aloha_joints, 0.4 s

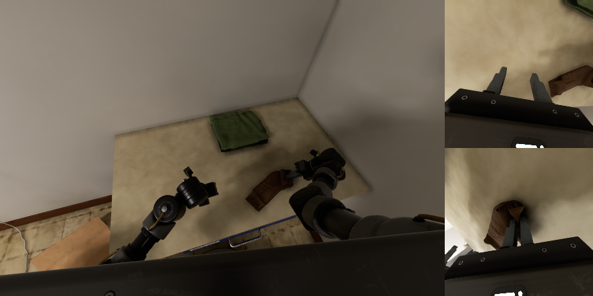R joints 28 -1 62 59 -17 -97 -27, 484 -368 822, 9 54 -84, -14 -82 -55, 8. L joints 4 6 -40 107 -18 -84 70, 403 31 911, 34 -16 -93, 13 -97 22, 51. Torso joints 944. Base. Head -5 55. Camera 121 -6 1629, 57 -5 -82, -9 -100 0
[0.075, 0.112, -0.703, 1.864, -0.311, -1.475, 1.214, 0.46, 0.485, -0.026, 1.090, 1.030, -0.295, -1.688, -0.474, 0.07, 0.944, 0.000, 0.000, 0.000, -0.089, 0.961]

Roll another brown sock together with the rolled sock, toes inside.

[0.074, 0.112, -0.702, 1.865, -0.312, -1.475, 1.213, 0.46, 0.436, -0.063, 0.966, 1.155, -0.289, -1.686, -0.415, 0.04, 0.944, 0.000, 0.000, 0.000, -0.090, 0.961]
